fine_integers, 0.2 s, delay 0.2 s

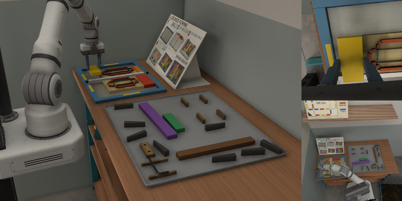R 361 492 62, -1 -2 -100, 100 -2 -1, 47. Base. Camera -35 -1199 692, 35 83 -43, 92 -39 -1
36103,49249,6195,22434,21918,-260,4727,0,0,0

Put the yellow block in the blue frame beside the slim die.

36090,49152,5892,22453,21908,-238,4127,1,-3,0
